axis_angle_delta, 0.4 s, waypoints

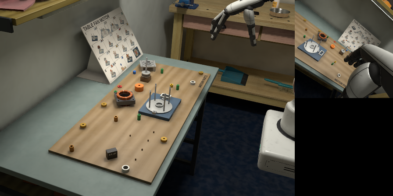R 375 -259 302, 0 0 -100, 100 0 0, 136, tips 21 -16 175, 30 148 177, 6 149 178, -18 150 173, -40 147 146. Base. Camera 253 1103 766, 29 -81 -50, -93 -36 4

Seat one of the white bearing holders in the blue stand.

position: -0.1 -0.3 0.0; rotation: -0.03 -0.99 0.12 0.1
base: 1.1 0.6 -1.5
